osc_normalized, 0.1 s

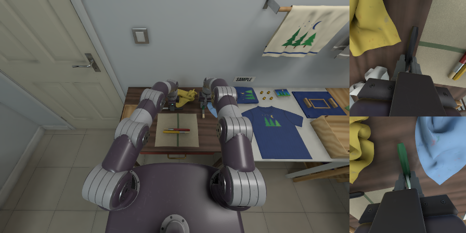R 615 -206 820, 1 0 -100, -8 -100 0, 17. L 597 18 820, 1 0 -100, -100 1 -1, 17. Base. Head 0 57. Camera 16 -1 1618, 54 0 -84, 0 -100 0

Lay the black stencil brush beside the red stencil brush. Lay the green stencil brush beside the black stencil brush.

[-0.048, -0.010, 0.047, 0.000, -0.009, 0.059, 0.77, -0.046, -0.013, 0.043, 0.000, 0.000, 0.000, 0.77, 0.000, 0.000, 0.000, 0.000, 0.000]
